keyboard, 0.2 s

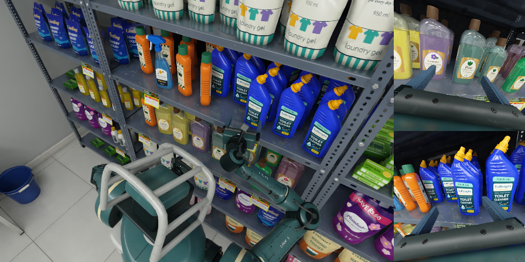R 177 627 672, 34 7 94, 94 -6 -33, 102. L -18 1027 810, 68 6 73, 73 1 -68, 106. Base. Camera 1168, -1 71 70, 100 1 0

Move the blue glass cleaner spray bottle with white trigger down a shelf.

B 0 29 -0.1
